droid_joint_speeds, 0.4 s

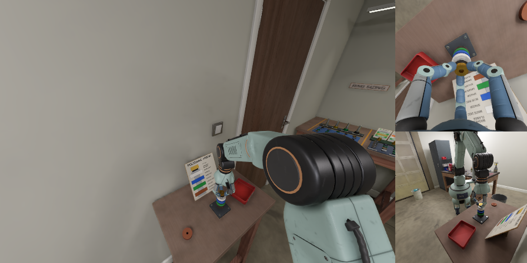R joints -5 26 94 -1 52 -55, 510 49 129, 1 0 -100, 48 88 0, 22, tips 0 -19 146, 16 11 146, -17 7 146. Torso joints 282. Base. Camera 64 203 702, 89 -6 -45, -7 -100 0

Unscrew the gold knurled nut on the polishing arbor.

[0.00, 0.00, 0.00, 0.00, 0.00, -2.05, 0.95, 0.000, 0.000, 0.000, 0.000, 0.000, 0.000, 0.000, 0.000, 0.000, 0.000, 0.000, 0.000, 0.000]
